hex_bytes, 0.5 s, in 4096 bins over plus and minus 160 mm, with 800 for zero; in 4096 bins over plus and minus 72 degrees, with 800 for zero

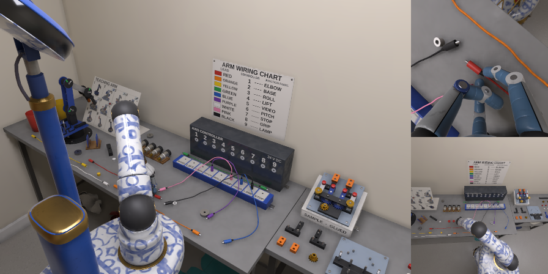R -230 1014 1141, 33 92 -19, -80 38 45, 23, tips 0 28 103, 13 8 147, -14 8 147. Base. Camera 1841, 0 53 85, 100 -1 0

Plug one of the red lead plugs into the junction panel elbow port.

80D81E89A8017FD7F7D2880080080080C81E80F7F981A80C800800800
